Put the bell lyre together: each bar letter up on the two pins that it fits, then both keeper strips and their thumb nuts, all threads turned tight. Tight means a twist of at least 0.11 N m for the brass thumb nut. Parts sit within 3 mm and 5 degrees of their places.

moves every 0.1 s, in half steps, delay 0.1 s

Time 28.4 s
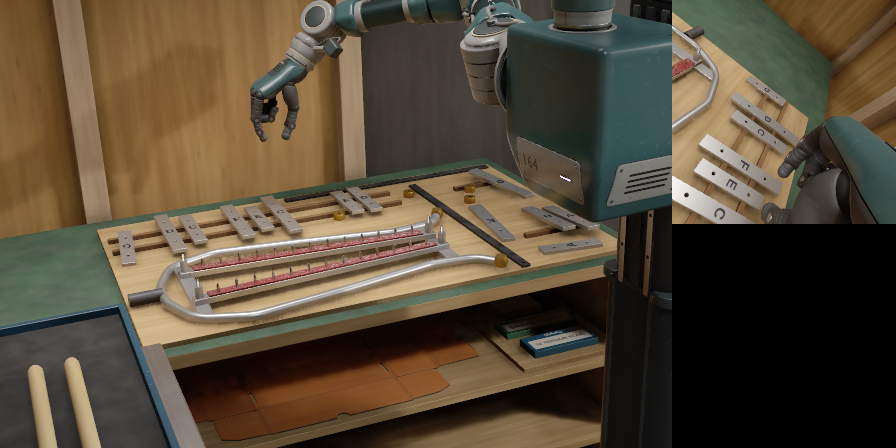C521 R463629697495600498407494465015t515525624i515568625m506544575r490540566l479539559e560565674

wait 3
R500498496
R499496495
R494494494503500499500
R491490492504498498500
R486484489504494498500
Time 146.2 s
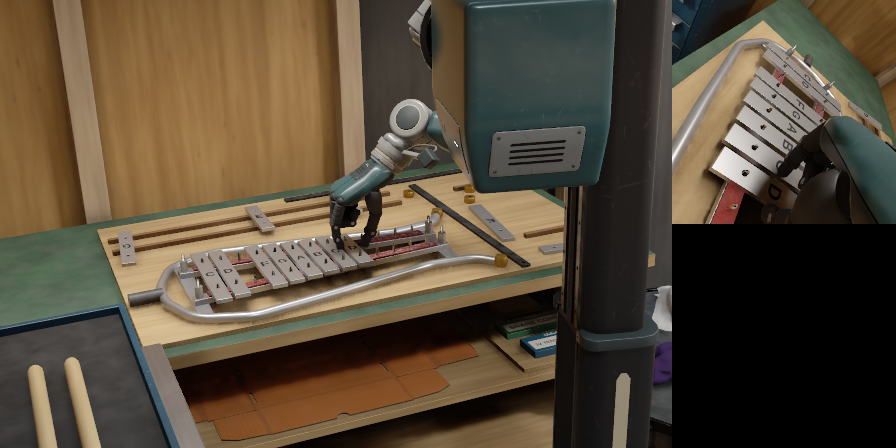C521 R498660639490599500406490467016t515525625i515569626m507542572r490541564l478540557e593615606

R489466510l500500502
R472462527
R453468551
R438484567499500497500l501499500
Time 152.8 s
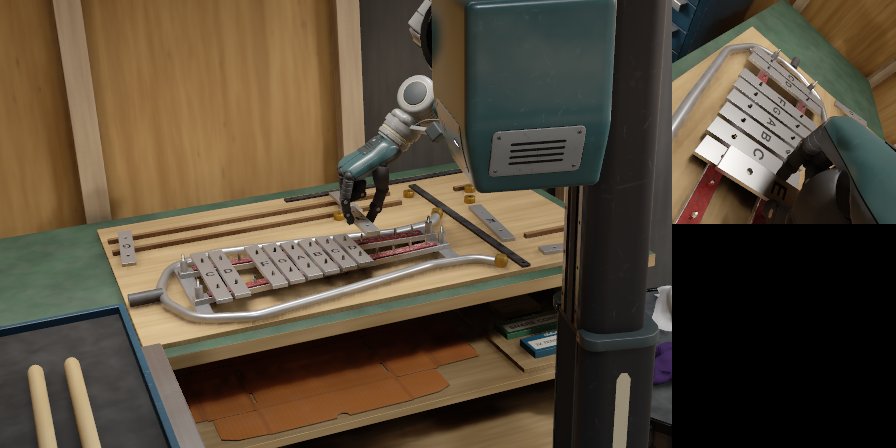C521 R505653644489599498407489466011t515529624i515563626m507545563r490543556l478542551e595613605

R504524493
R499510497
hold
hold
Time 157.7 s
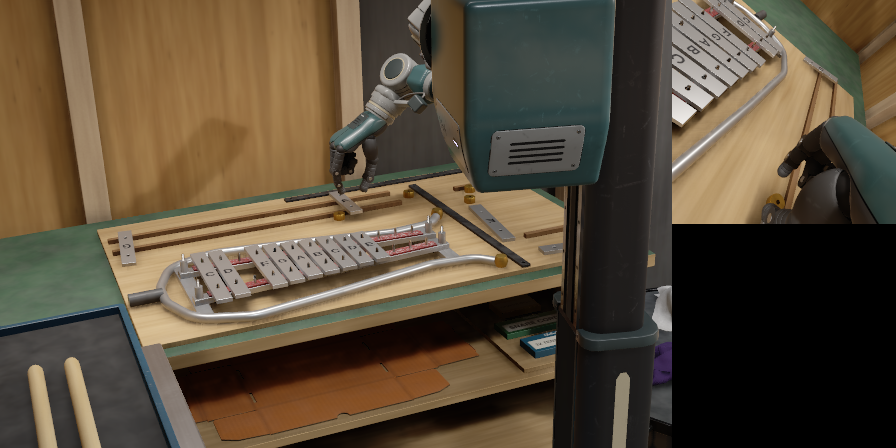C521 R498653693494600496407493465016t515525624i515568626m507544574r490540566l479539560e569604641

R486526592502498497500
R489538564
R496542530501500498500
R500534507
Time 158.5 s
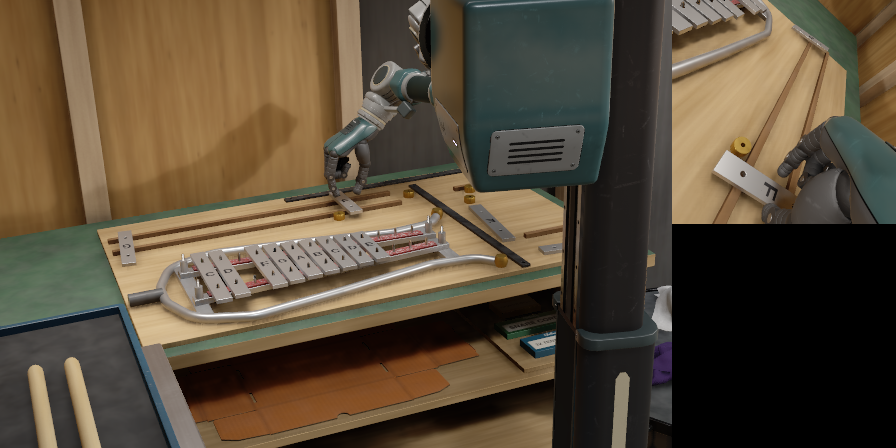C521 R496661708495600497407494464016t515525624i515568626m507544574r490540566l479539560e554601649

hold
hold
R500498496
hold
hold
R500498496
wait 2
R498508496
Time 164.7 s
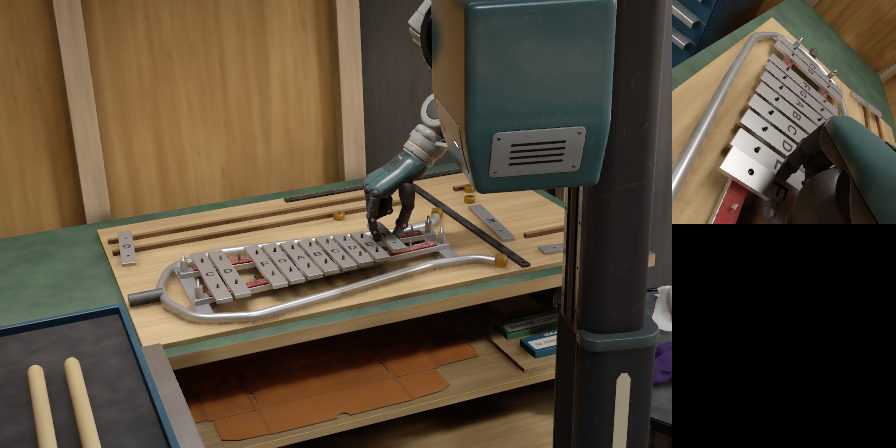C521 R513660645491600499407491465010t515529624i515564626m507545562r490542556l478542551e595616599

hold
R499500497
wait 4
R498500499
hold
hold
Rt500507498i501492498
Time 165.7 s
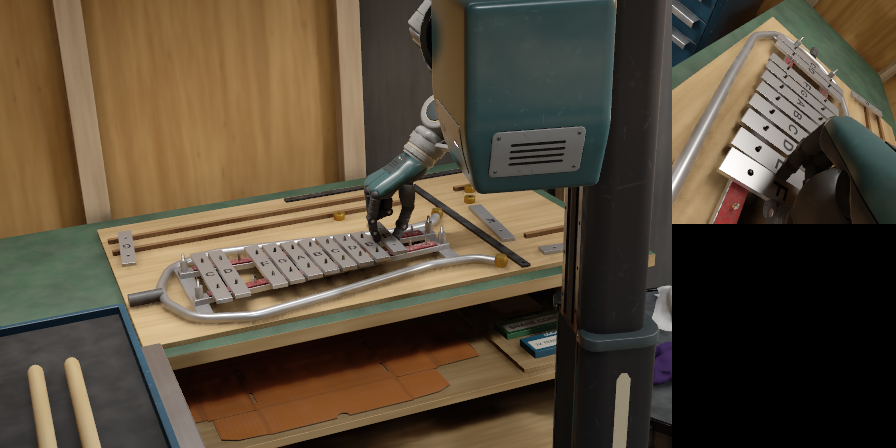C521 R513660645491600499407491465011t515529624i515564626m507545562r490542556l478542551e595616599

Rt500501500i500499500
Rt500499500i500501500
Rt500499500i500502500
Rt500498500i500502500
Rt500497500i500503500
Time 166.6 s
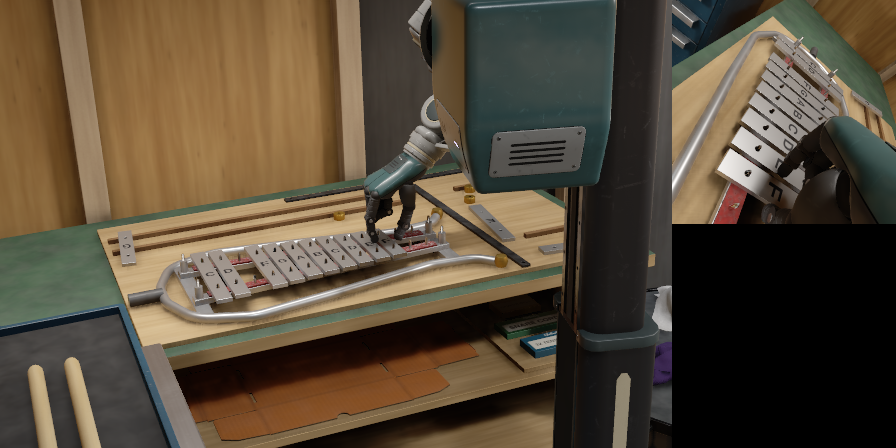C521 R513660645491600499407491465017t515525624i515569626m507545563r490542556l478542551e595616599

Rr500499506l501498505
Ri500499500m499500506r500499504
R497492498m499500503r500500503l500500502
R497478498r500500502l500500503
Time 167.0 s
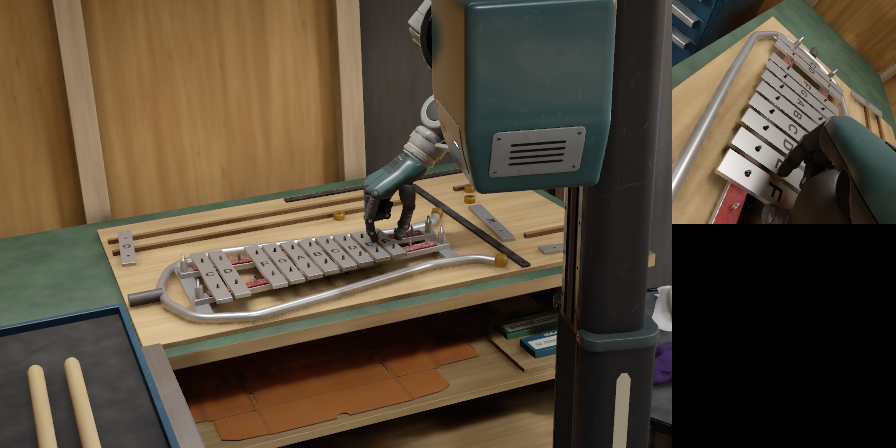C521 R513660645491600499407491465016t515525624i515569625m506544570r490540562l479539556e595616599

R481466500m500500502r500500502
R454462502r500500502
R423470507m500500502r500500502l500500502
R401482508502502501500m500500502r500500502
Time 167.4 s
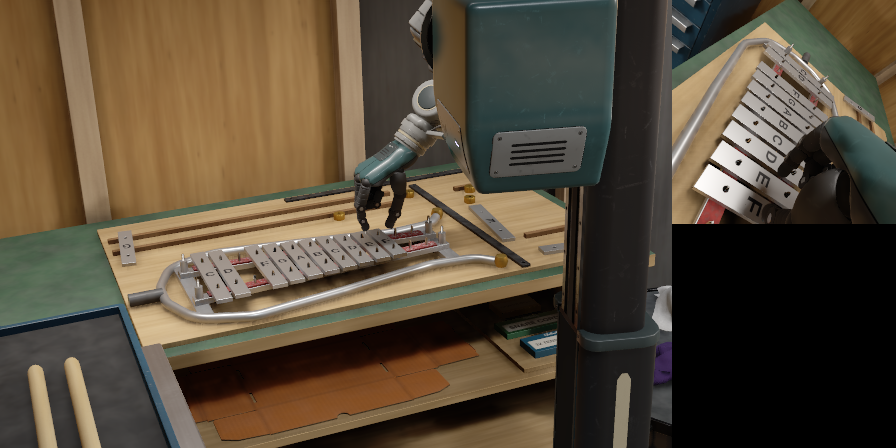C521 R505653646491600499407491465016t515525624i515569626m506544572r490540564l478539559e592616606

R391494510504502500500m500500502
R387498508504502500500m500500502l501500500
R387498508504504500500
R387498508503504502500e413522550
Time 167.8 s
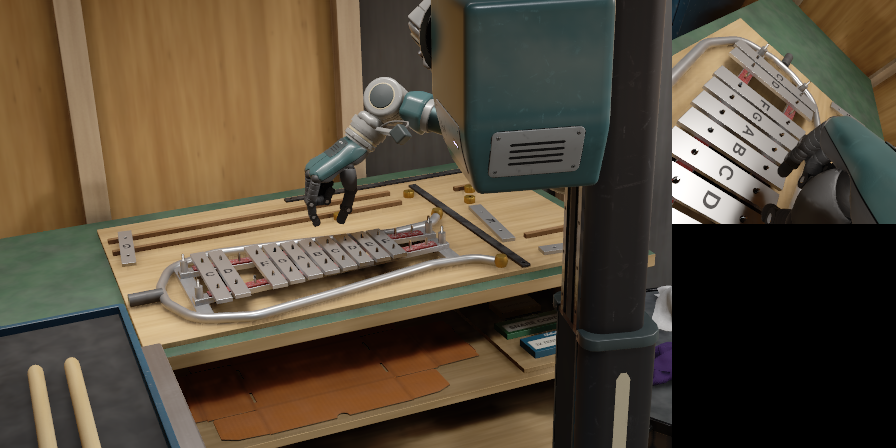C521 R486653648491600501406492466016t515525624i515569626m506543574r490540566l479539559e582619616

R386498510506504501500
R386498510
R389498509506504501500
R389498509
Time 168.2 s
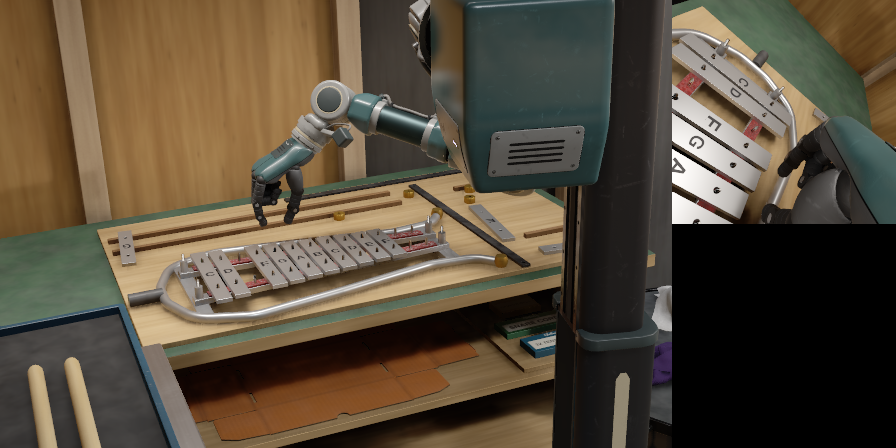C521 R463653651491600503406493468016t515525624i515569626m506543574r490540566l479539559e564623626

R389498509505504503500
R389496509505504503500
R392498509506504501500
R391498510
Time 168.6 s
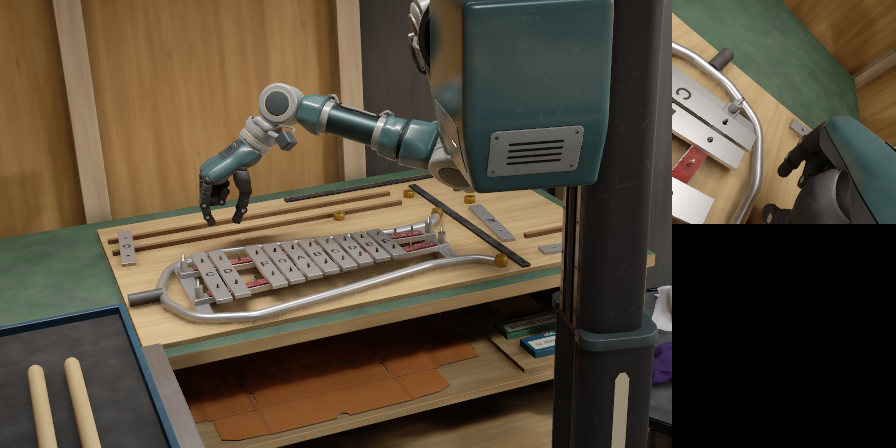C521 R440653653491599507405493470016t515525624i515569626m506543574r490540566l479539559e545622634

R391498510504502500500e393488507
R389498509505504503500
R390498508505504503500
R392500509
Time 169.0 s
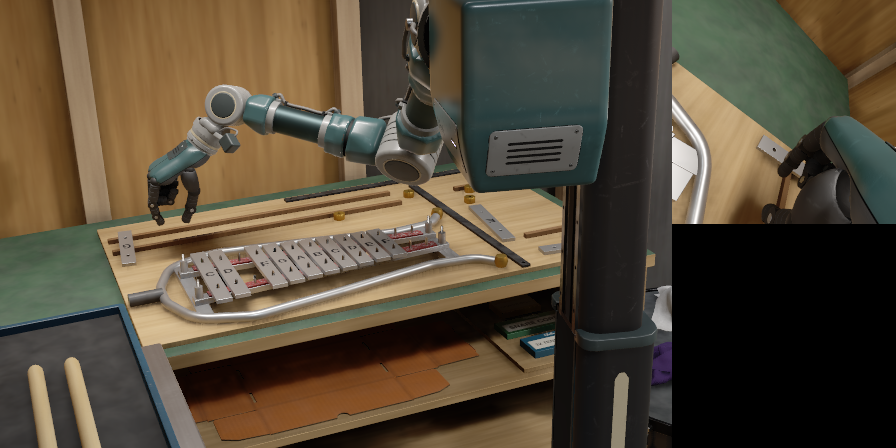C521 R417653656491599510404494472016t515525624i515569626m506543574r490540566l479539559e524619636

R403512509503502502500
R422532504
R451546500
R476544497
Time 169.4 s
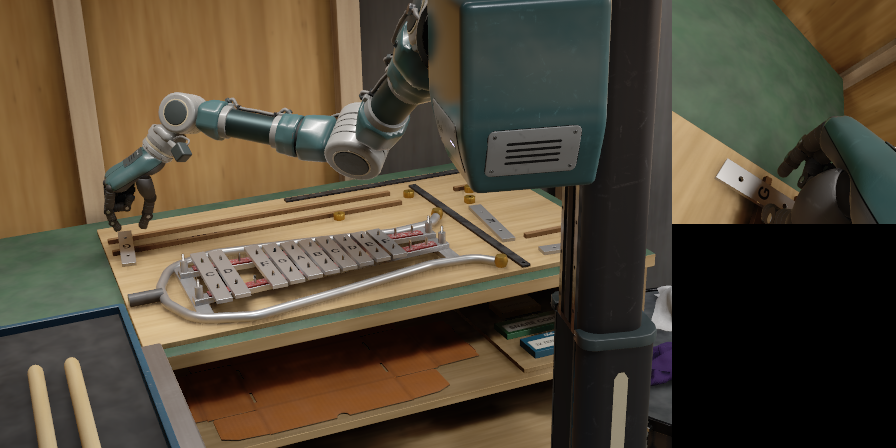C521 R399657658491599512404494473016t515525624i515569626m506543574r490540566l479539559e504615633

R496534495
hold
hold
hold
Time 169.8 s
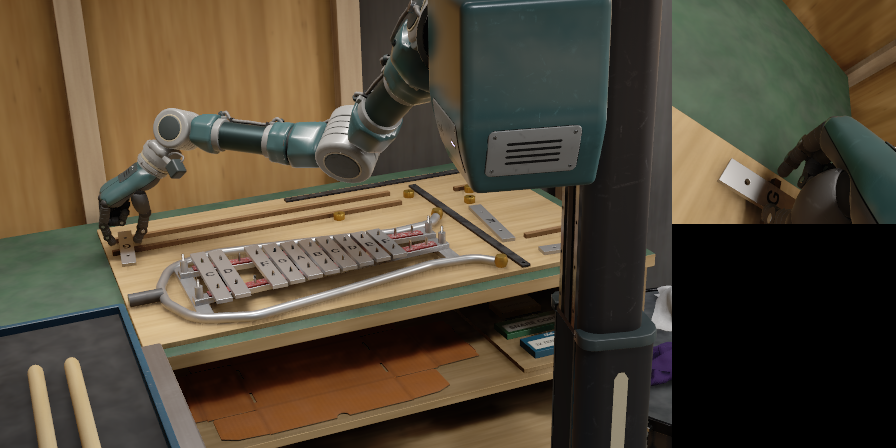C521 R397662658490599512404494473016t515525624i515569626m506543574r490540566l479539559e500615631

R502500497
hold
R504508498
R504518498
R504522498499502502500
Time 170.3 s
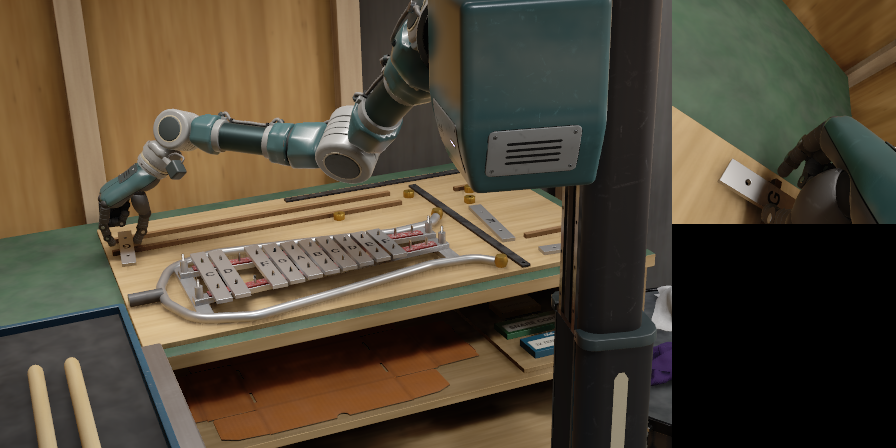C521 R397663658490599512404494473016t515525624i515569626m506543574r490540566l479539559e500615631

R504516498
R504508498
hold
hold
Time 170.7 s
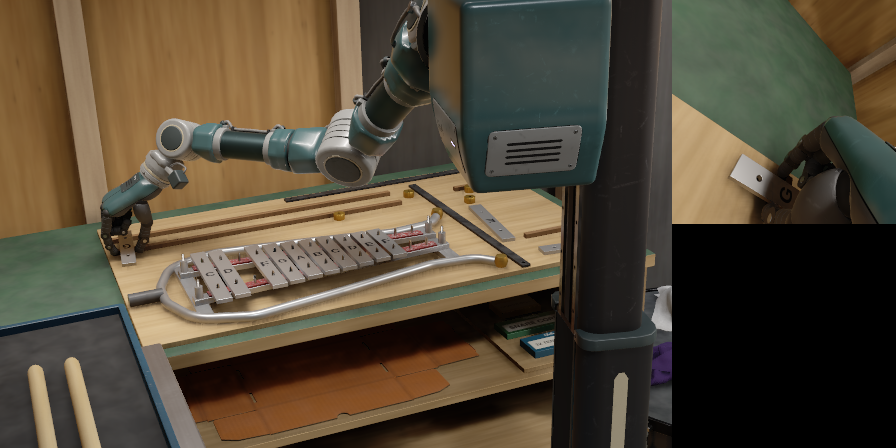C521 R397667658490599511404493474016t515525625i515569626m506543574r490540566l479539559e500616629

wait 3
R505496499
hold
R505496499
hold
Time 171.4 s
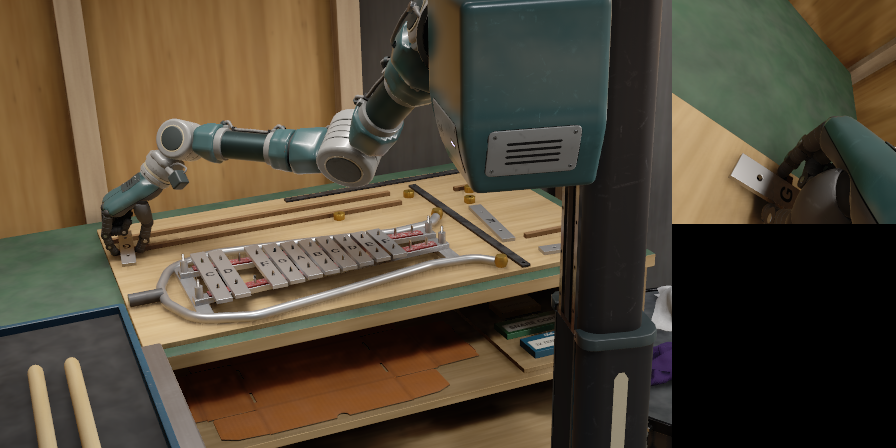C521 R397667658490599511404493474016t515525625i515569626m506543574r490540566l479539559e500616630

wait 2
Rt500506500i500494500
hold
Rt500505500i500494500
Rt500502499i500496499
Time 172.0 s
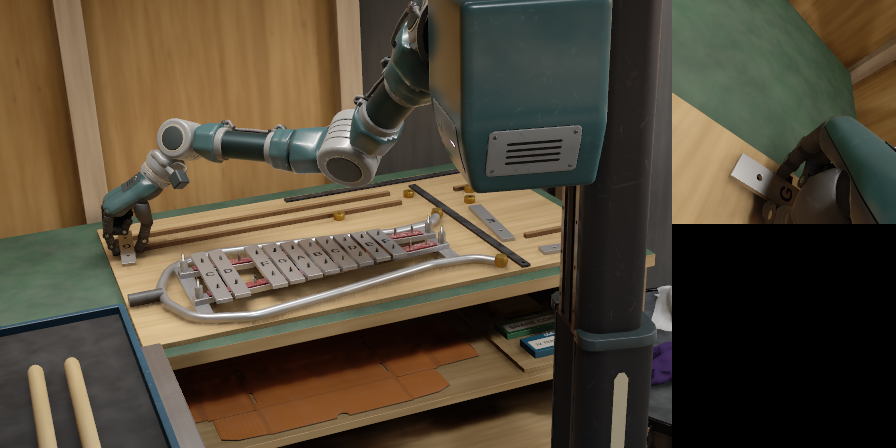C521 R398667658490599511404493474011t515528625i515565626m506543574r490540566l479539559e500616630

Rt501508498i502490497m500500498r500500499l500500499
Rt501513496i502486495m500500497r500500497l500500497
Rt501516495i502485495m500500497
Rm500500497r500500497l501500497
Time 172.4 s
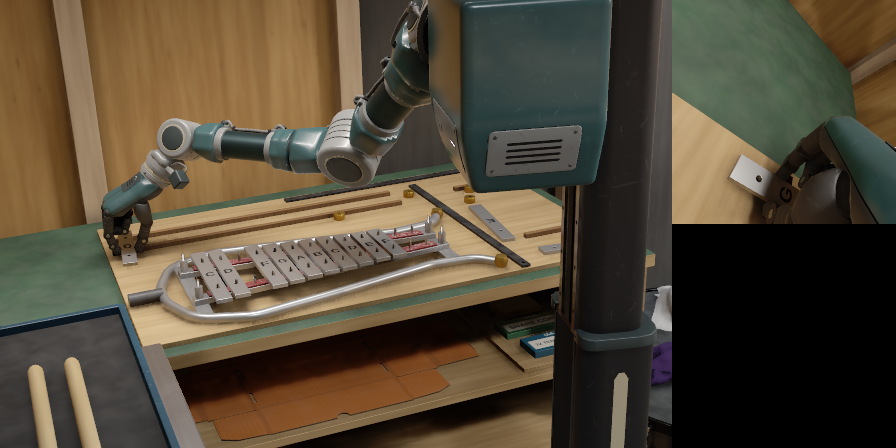C521 R398667658490599511404493474010t515528624i515563625m506544572r490540564l479539557e500616630

Rm500500497r500500497l501501498
Rm500500497l501501498
Rm500500497r500500497l500500498
R504496498
R504484498t502515496m500500497r500501497l500500498
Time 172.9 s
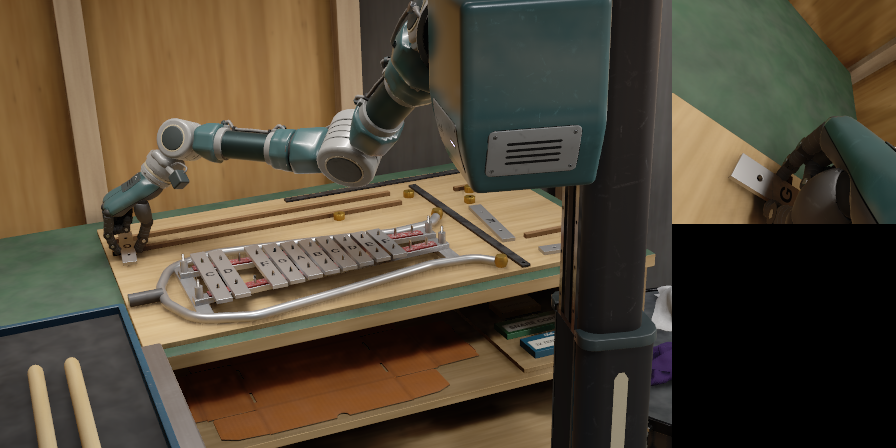C521 R398667658490599511404493474010t515529624i515563625m507544567r490540559l479540554e501616630

R503466499
R508442498m500500497l500501498
R519428495
R552436492500498500500m500501498r499501499l500501499
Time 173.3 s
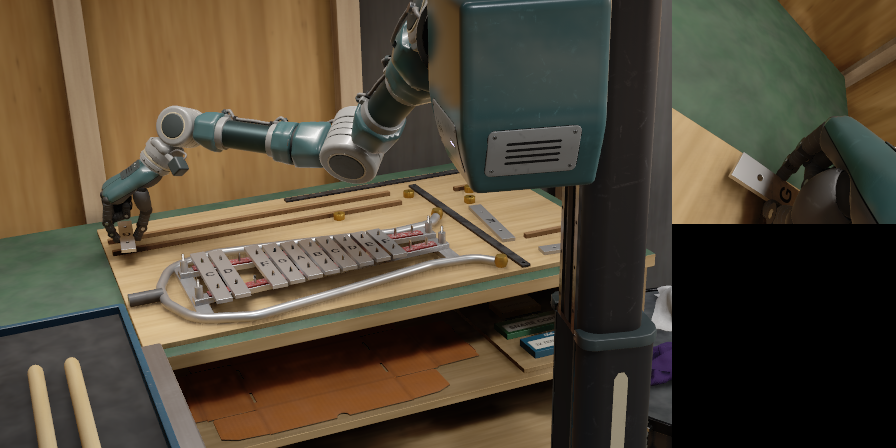C521 R399657658489599512404493474010t515529624i515563625m507544564r490541557l479541552e503615633

R583452490498498499500
R606476487496498500500e596520519
R611490488496498500500r500502499l500501500e601522510
R614502485496496500500e602522501
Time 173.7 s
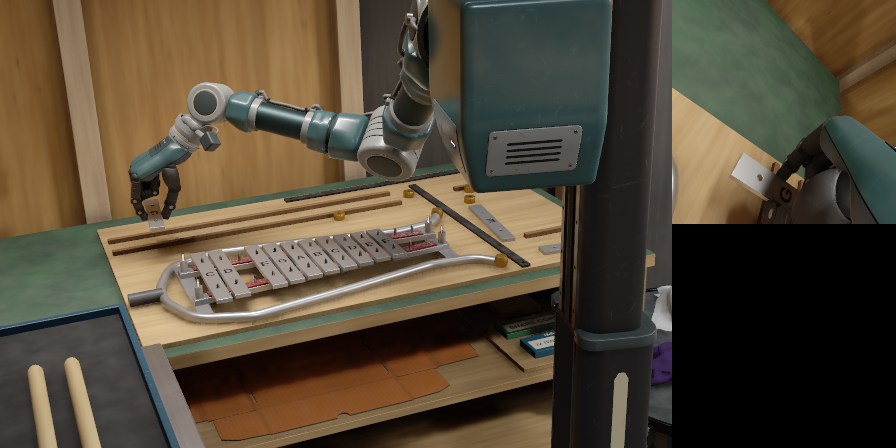C521 R415651657489599510404492473010t515529624i515563625m507545563r490542557l478541551e517617637

R614500485496496500500
R615500488496498500500
R615502488494498499500
R615502488
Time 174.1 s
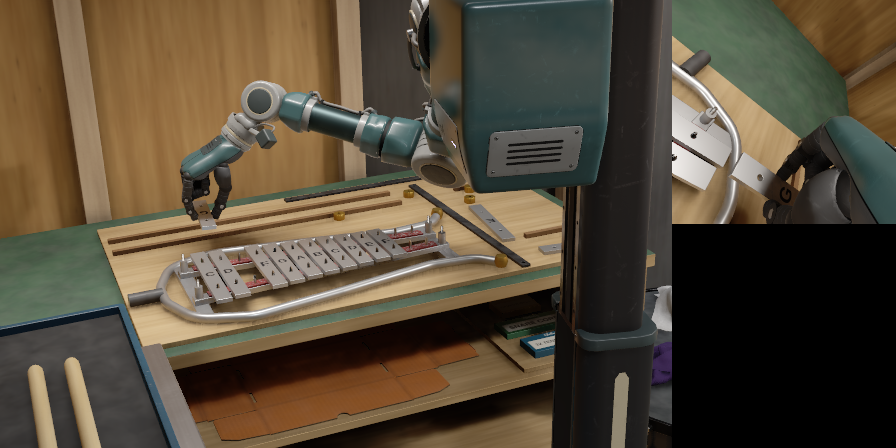C521 R440651654489599507405491471010t515529624i515563625m507545563r490543556l478542551e543622635

R615502488496496500500
R616502486497496498500
R616502486495498497500
R615502488494498499500
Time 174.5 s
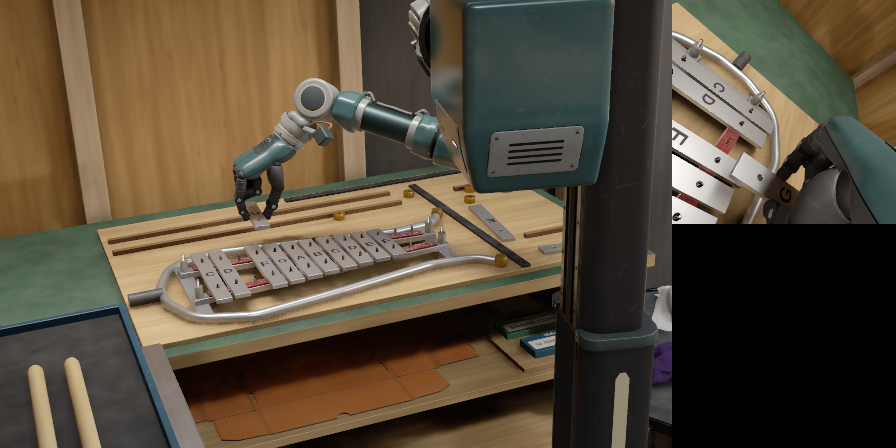C521 R460651652489599505405491470010t515529624i515563625m507545563r490543556l478542551e558622630

R615502488e584496446
R615502488496496500500
R613502487
R612502489496498500500
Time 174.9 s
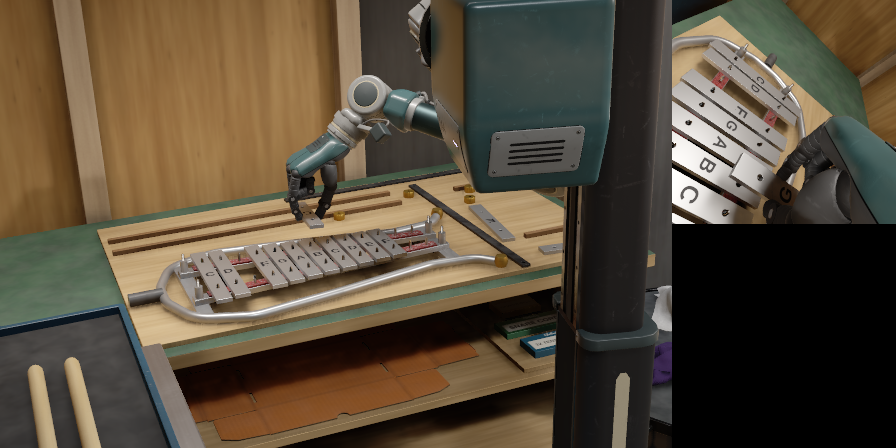C521 R486651649489599502406490468010t515529624i515563625m507545563r490543556l478542551e580620617

R612502489496498500500
R612502489494498499500
R611502488497498498500
R601510489
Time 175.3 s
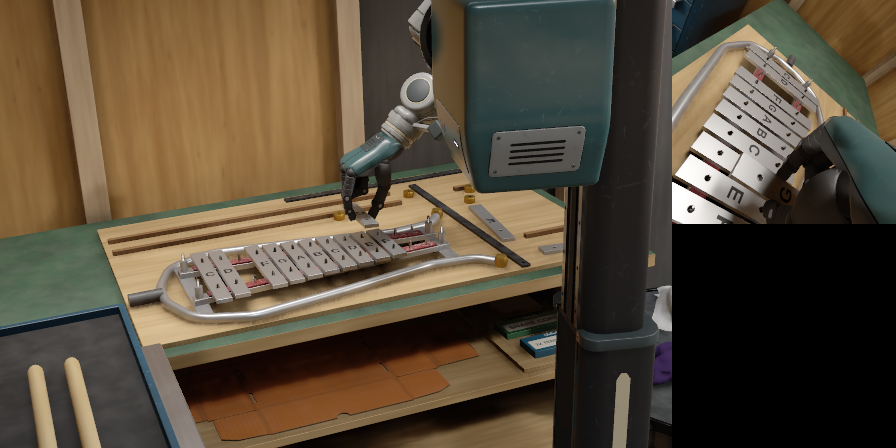C521 R506651647488599499406489468010t515529624i515563625m507545563r490543556l478542551e591616607

R584518488498498499500
R554528493
R526532495
R507524497
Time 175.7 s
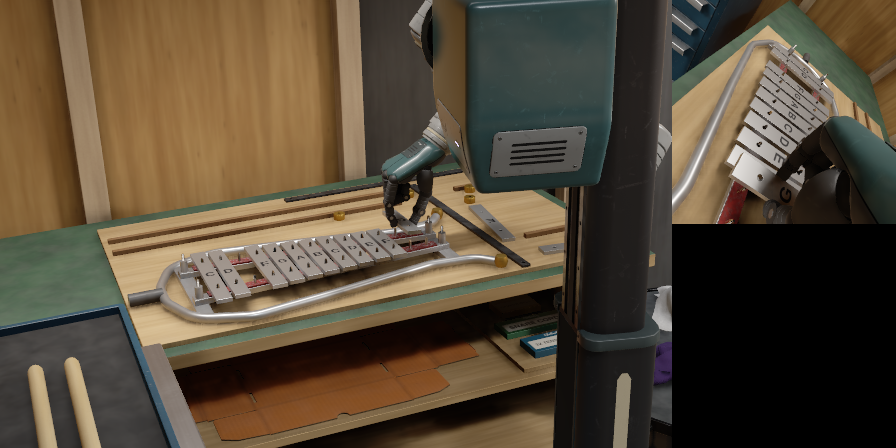C521 R521656646488599498406488467010t515529624i515563625m507545563r490543556l478542551e599612596

R501510498
hold
hold
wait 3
R495502497
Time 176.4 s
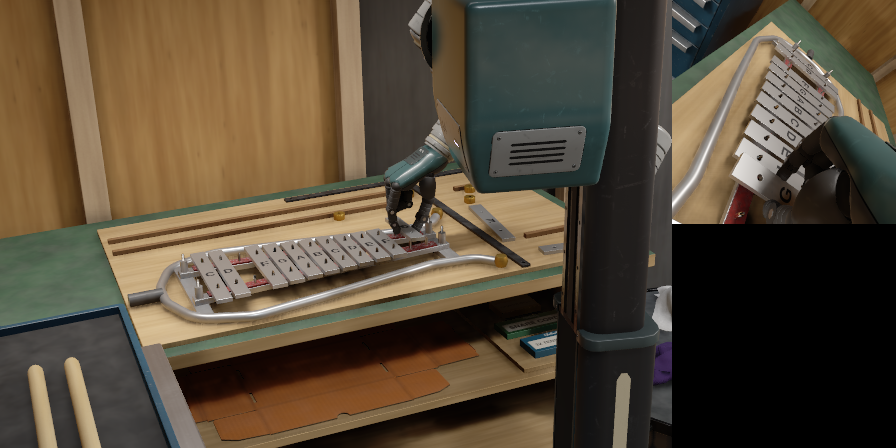C521 R521657646489599498406489467010t515529624i515563625m507545563r490543556l478542551e599612596

hold
R495500497
Rt500516496
hold
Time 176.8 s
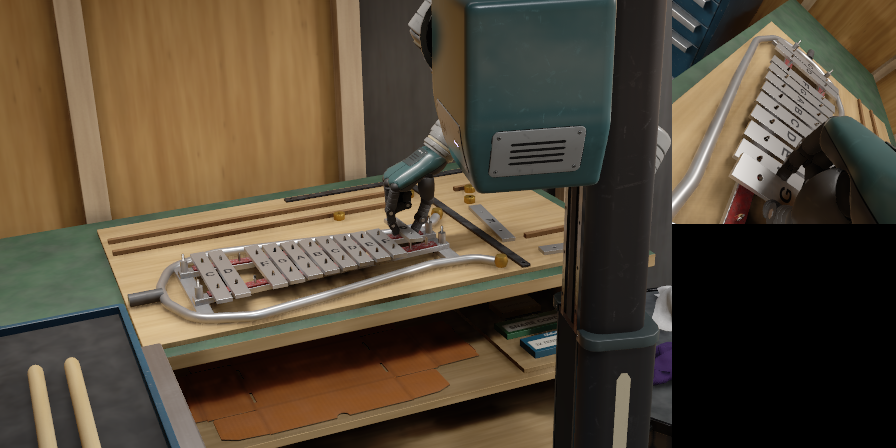C521 R521657646489599498406489467010t515529624i515563625m507545563r490543556l478542551e599613596

R498500499
R498500499503500499500
R497502498507498500500
R497502498509498501500
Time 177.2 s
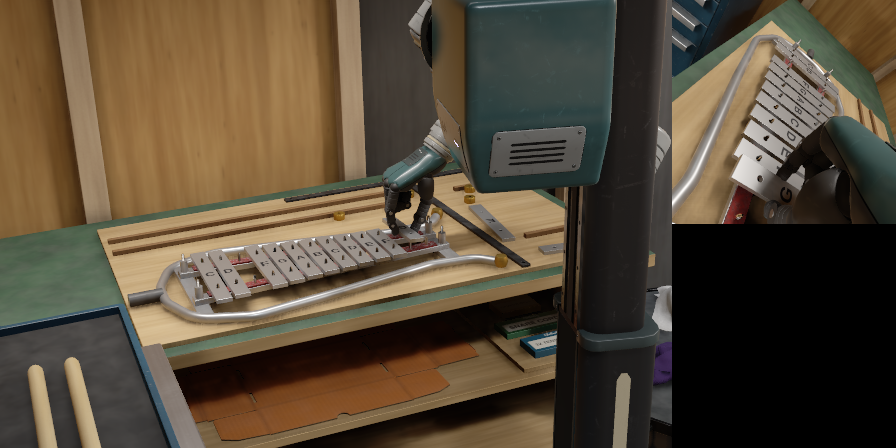C521 R521657646489599499406489467010t514529624i515563625m507545563r490543556l478542551e599613596

R497502498506498501500
R498502499
R498506499
R499508497
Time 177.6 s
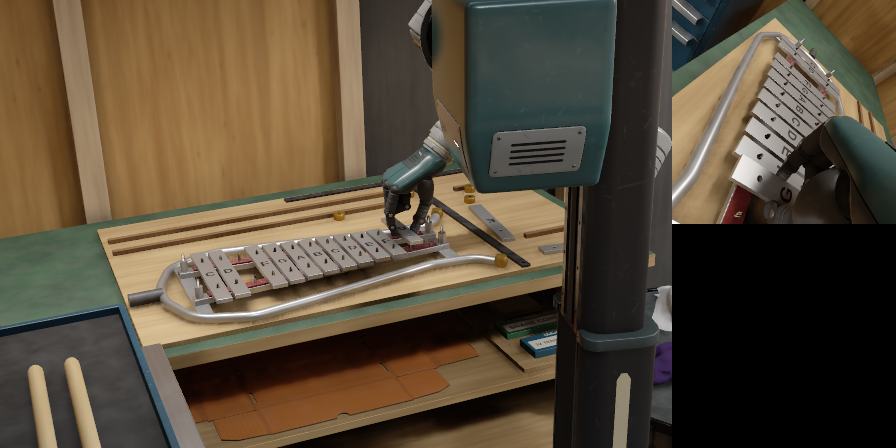C521 R521658646488599502407490465010t514529624i515563625m507545563r490543556l478542551e599613595

R498510496
R499510497
R498498499t502515495
hold
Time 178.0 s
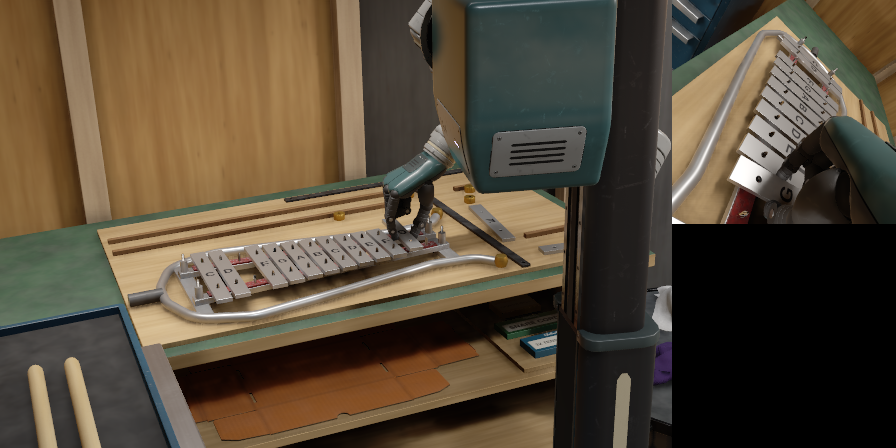C521 R521660646488599502407490465010t514529624i515563625m507545563r490543556l478542551e599614594

hold
hold
hold
hold
R497498498502500492500
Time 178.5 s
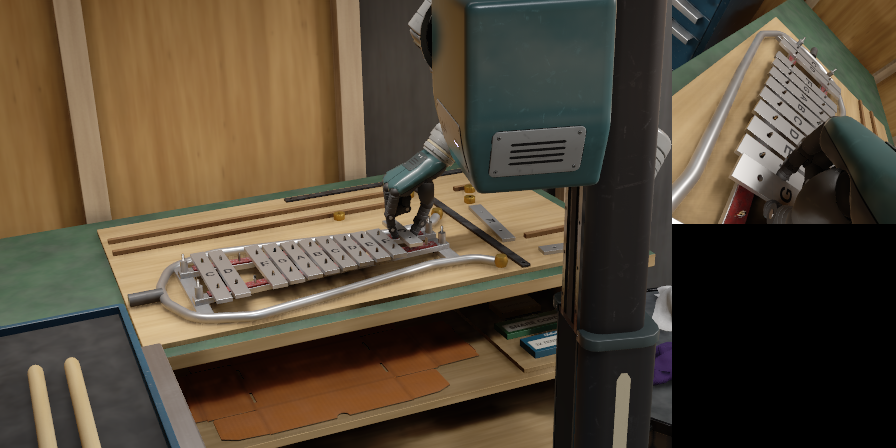C521 R521659646488599502407490465010t515529624i515563625m507545563r490543556l478542551e599613594

R497498498503500488500
R497492498502500489500
R499490497
R501490498497502505500
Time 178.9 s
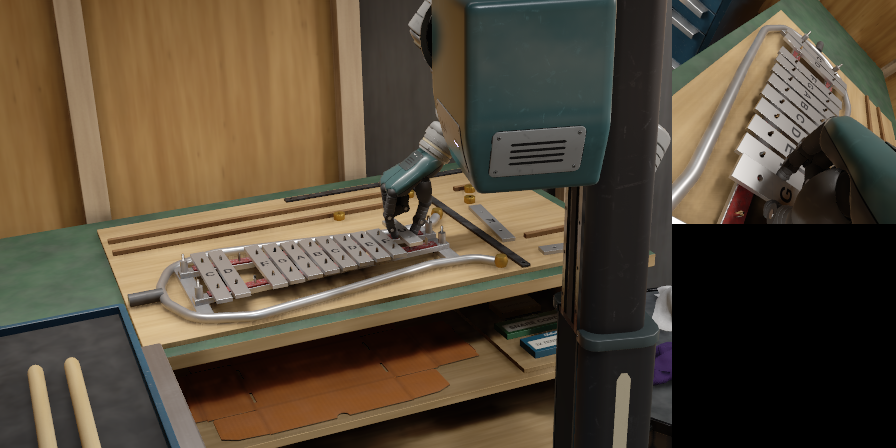C521 R520659646494600503406495465010t515529624i515563625m507545563r490543556l478542551e599612596

R502496497493502512500
R501500498494502510500
hold
hold
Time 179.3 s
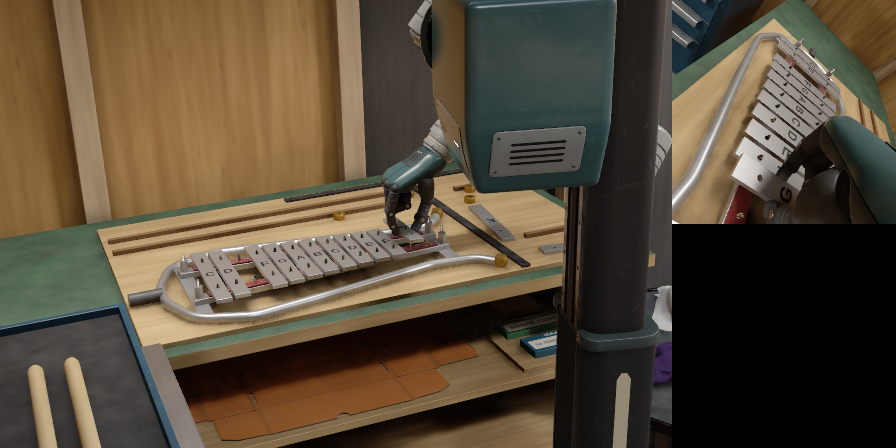C521 R521658646489599500406490466010t515529624i515563625m507545563r490543556l478542551e599613595

R497498498500500500500
hold
R499500497
R499500497501500503500
R498502496
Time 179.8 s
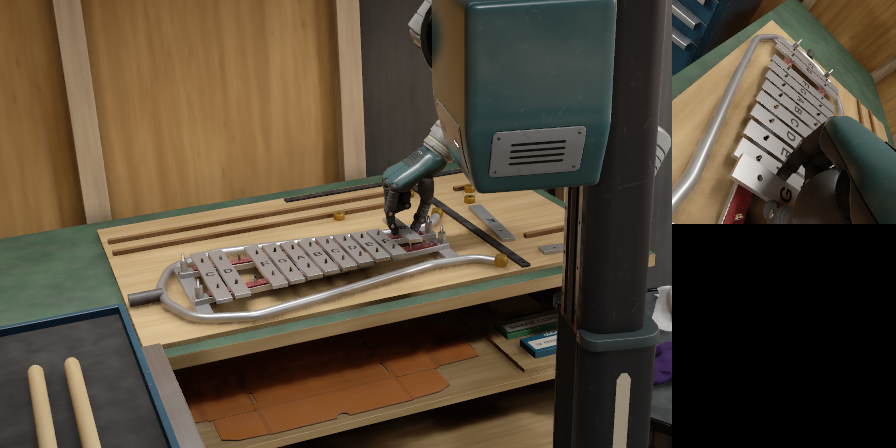C521 R521658646488599500406489466010t515529624i515563625m507545563r490543556l478542551e599613595

R498504496
R499508497
R498508499
R498508499
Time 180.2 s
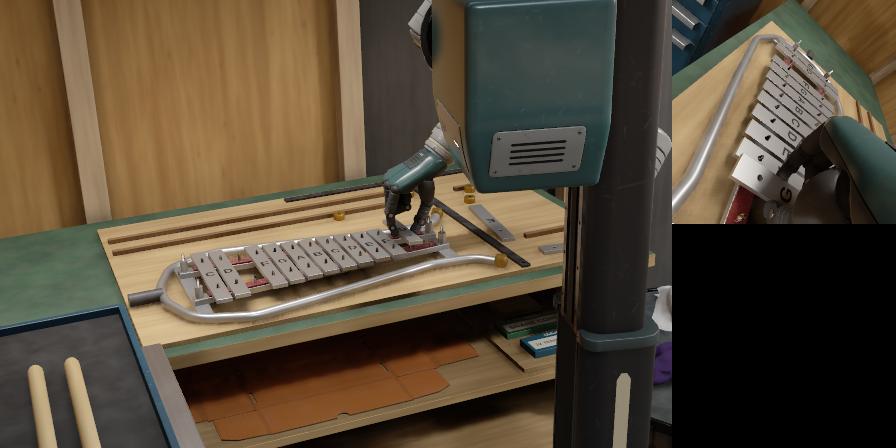C521 R521659646487599500407488466010t515529624i515563625m507545563r490543556l478542551e599613594

R497508498
R499506497
R498502496502500501500
hold
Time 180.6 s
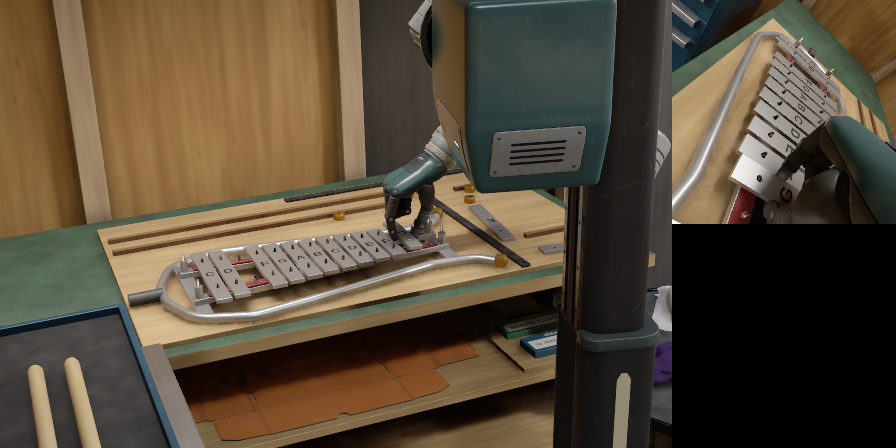C521 R521660646487599500407488467010t515529624i515563625m507545563r490543556l478542551e599614594

hold
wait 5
Rt503516496i502487496
Rt502511498i502491498
Rt500503499i500497499
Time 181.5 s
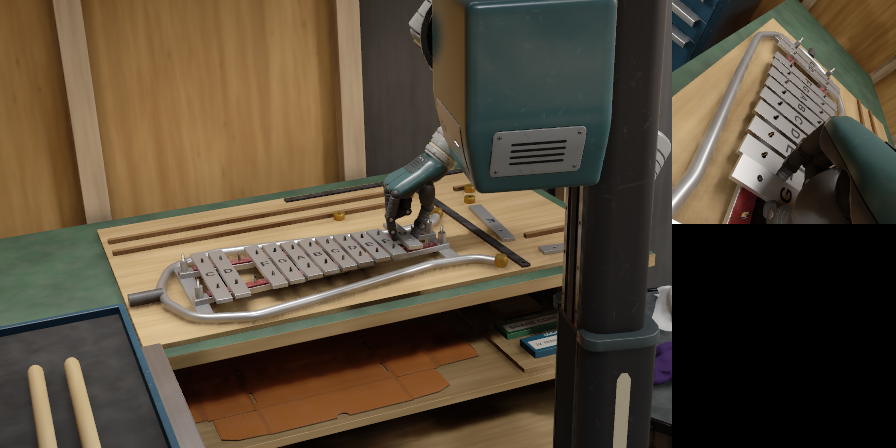C521 R521660646487599500407488467011t515528624i515563625m507545563r490543556l478542551e599614594

Rt499500500i500501500
Rt500499500i500501500
Rt500499500i500502500
Rt500498500i500502500
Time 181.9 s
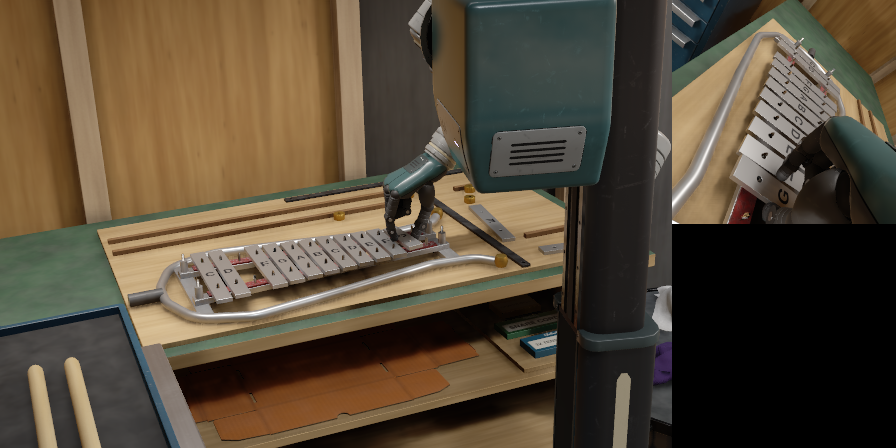C521 R520660645487599500407488466013t515526625i515564625m507545563r490543556l478542551e599614594

Rt500499500i500503500m500500502r500499502l500499501
Rm500499506r500500504l501498505
Ri500502500r500499504l500499503
Rm500501505r500497504l501498503
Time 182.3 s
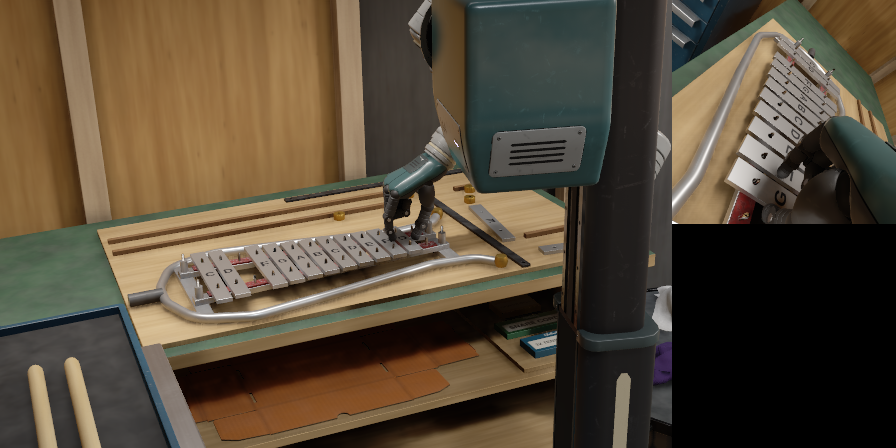C521 R520660645487599500407488466016t515525624i515568625m507544568r490542560l478540555e598614594

R498496499m500501504r500498504l501498503
R498480499r500499505
R499464497
R499456497m499500502l500500501
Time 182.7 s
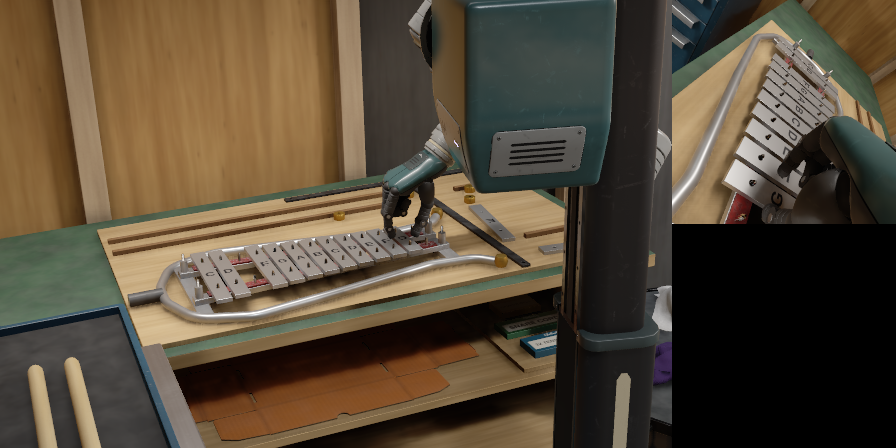C521 R520658646487599500407488466016t515525624i515569625m507545571r490540564l479538558e599614594

R499460497r500500501l500500501
R498476499
R498490499m500499501l500501501
hold
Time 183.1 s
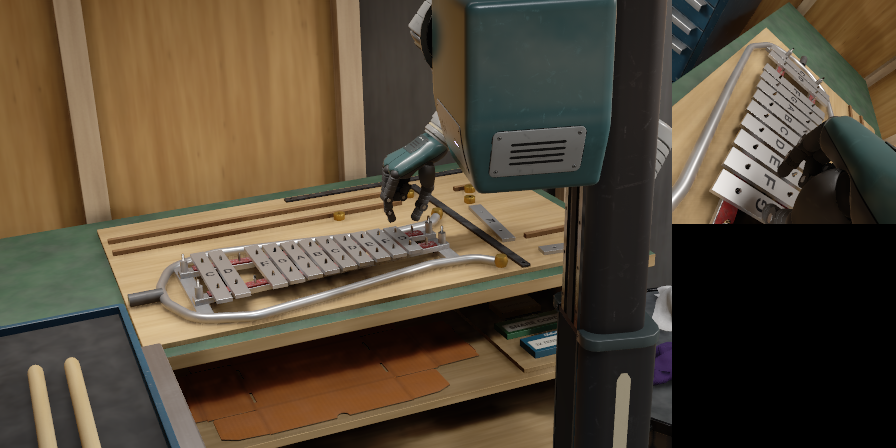C521 R521651646487599500407488466016t515525624i515569625m506544573r490540566l479538559e601611595

Rm500499501
Rm500500501
R498494496
R498482496e498482503
R498464499e498464503
R498450499e498452503
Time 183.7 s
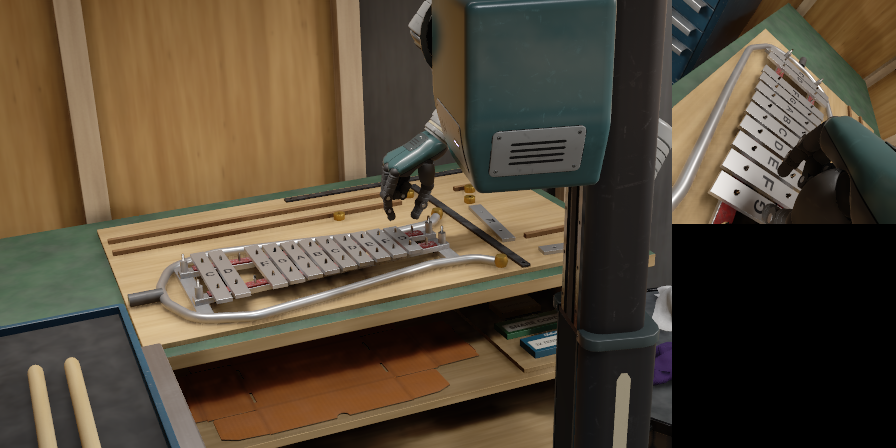C521 R521650645487599500407488466016t515525624i515569625m506543574r490540566l478539559e601610595

R499448497e500452504
R499452497e500454504
R498464499e496460502
hold
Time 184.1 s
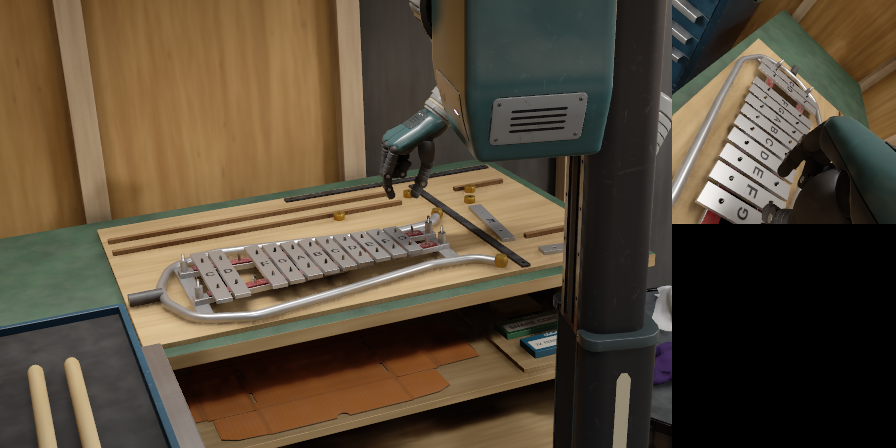C521 R521640646487599500407488466016t515525624i515569625m506543574r490540566l478539559e601600596

hold
hold
hold
hold
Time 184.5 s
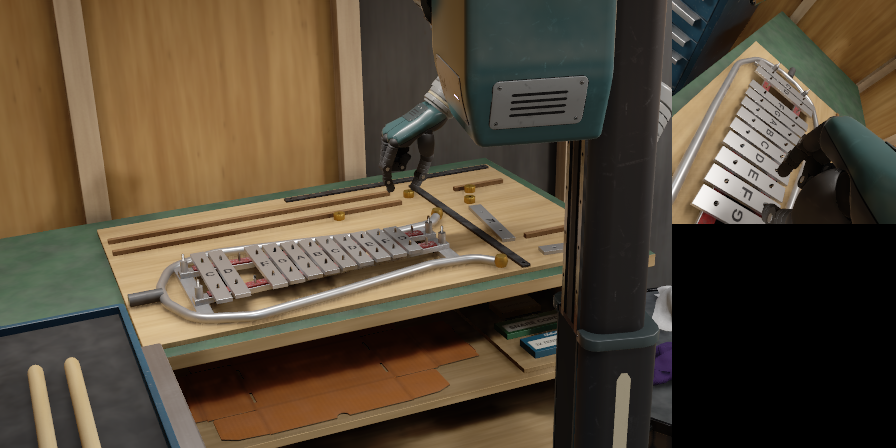C521 R521638646487599500407488467016t515525624i515569625m506543574r490540566l478539559e600597595

B500500499
B503502490
B507506473
B512509454
R497498493 B516512440
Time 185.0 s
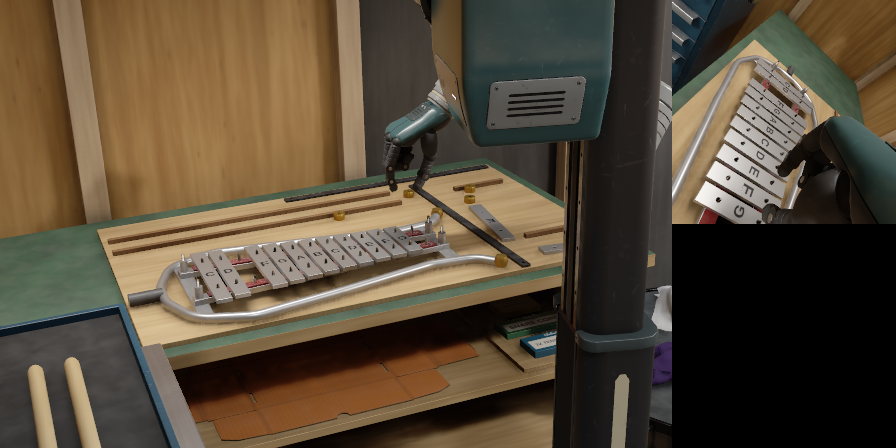C521 R524638646487599501405488471016t515525624i515569625m506543574r490540566l478539559e602597590

B518513435
B517513437
B514510448
B510507464
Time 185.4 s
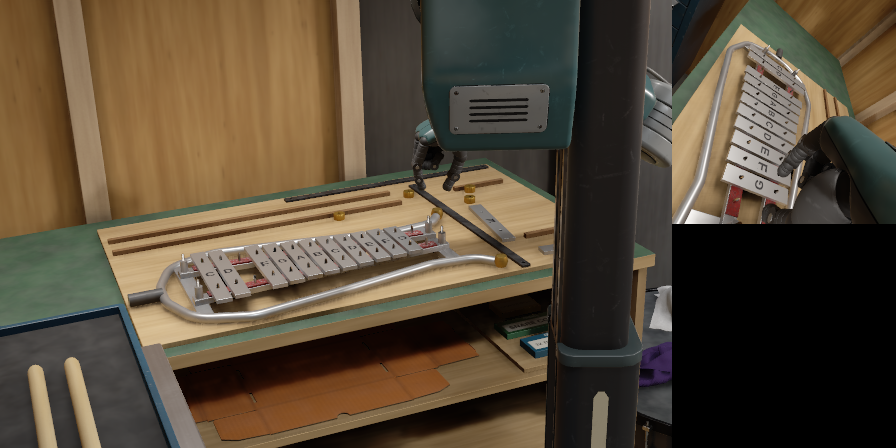C521 R537638643487599503402488488016t515525624i515569625m506543574r490540566l478539559e604597576

B504503483
hold
hold
hold
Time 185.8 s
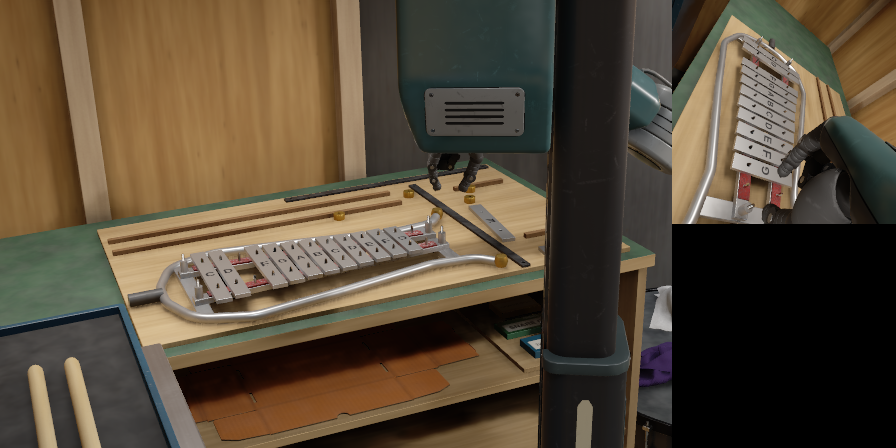C521 R540638643487599504401488493016t515525624i515569625m506543574r490540566l478539559e604597573

hold
hold
hold
hold
